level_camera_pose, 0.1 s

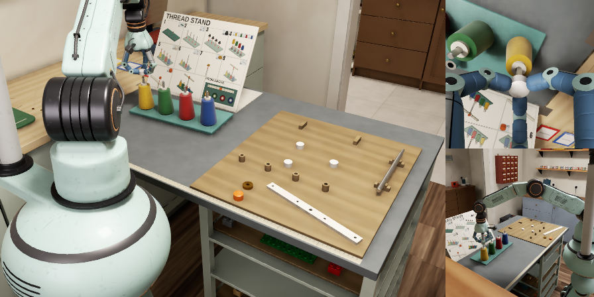R -284 564 1396, 0 100 1, -78 0 63, 18, tips 0 -19 132, 15 8 132, -13 7 132. Base. Camera 707, -1 53 85, 100 2 0
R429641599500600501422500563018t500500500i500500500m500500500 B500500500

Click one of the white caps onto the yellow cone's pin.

R429641599500600501422499563003t500513491i482490486m517490487
